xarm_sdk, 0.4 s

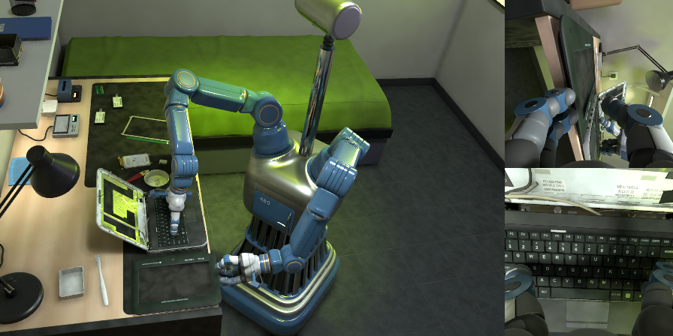R 510 -221 45, 15 -14 -98, -69 -72 0, 115, tips 0 -81 110, 15 85 108, -15 80 111. L 590 62 39, 66 -73 -20, 12 -16 98, 30, tips 0 27 116, 15 -26 118, -16 -25 117. Camera 1386 570 1324, -65 -37 -67, -56 82 9
right.set_servo_cartesian([510.3, -220.7, 44.6, -179.9, -12.0, -43.6])
right.set_gripper_position(850)
right.move_thumb(0.0, -80.7, 109.9)
right.move_index(15.1, 85.0, 108.4)
right.move_middle(-15.3, 79.9, 111.3)
left.set_servo_cartesian([589.9, 62.1, 38.9, 101.6, -1.2, 41.9])
left.set_gripper_position(222)
left.move_thumb(0.0, 27.0, 116.1)
left.move_index(15.2, -25.7, 117.5)
left.move_middle(-15.6, -25.4, 117.0)

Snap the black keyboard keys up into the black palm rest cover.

right.set_servo_cartesian([510.3, -220.6, 44.6, -179.9, -12.1, -43.8])
right.move_thumb(0.0, -84.4, 107.4)
right.move_index(15.1, 83.3, 109.1)
right.move_middle(-15.3, 83.4, 109.0)
left.set_servo_cartesian([583.2, 69.2, 46.8, 101.6, -1.2, 42.0])
left.set_gripper_position(223)
left.move_thumb(0.0, 27.5, 116.1)
left.move_index(15.2, -25.5, 117.4)
left.move_middle(-15.6, -25.2, 116.9)
